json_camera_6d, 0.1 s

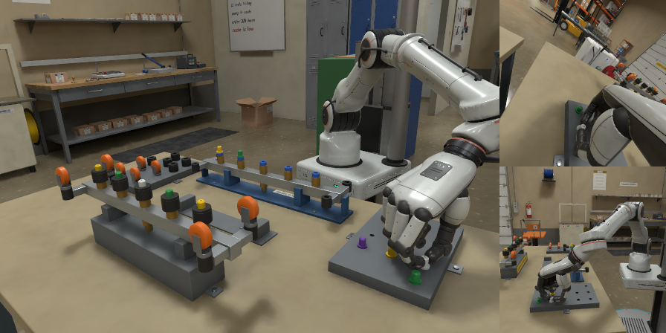R 297 170 610, -4 95 30, -91 10 -41, 1, tips 24 48 155, 26 79 157, 9 62 105, -14 57 93, -31 55 84. Base. Camera 402, -5 -94 -33
{"arm": {"position": [0.297, 0.170, 0.610], "rotation": [0.419, 0.290, -0.861, -0.907, 0.096, -0.409], "gripper": 0.001, "thumb": [0.024, 0.048, 0.155], "index": [0.026, 0.079, 0.157], "middle": [0.009, 0.062, 0.105], "ring": [-0.014, 0.057, 0.093], "little": [-0.031, 0.055, 0.084]}, "base": [0.000, 0.000, 0.000]}

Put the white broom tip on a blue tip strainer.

{"arm": {"position": [0.297, 0.170, 0.610], "rotation": [0.419, 0.290, -0.861, -0.907, 0.097, -0.409], "gripper": 0.000, "thumb": [0.025, 0.057, 0.151], "index": [0.027, 0.073, 0.152], "middle": [0.009, 0.061, 0.100], "ring": [-0.014, 0.057, 0.089], "little": [-0.030, 0.056, 0.080]}, "base": [0.000, 0.000, 0.000]}
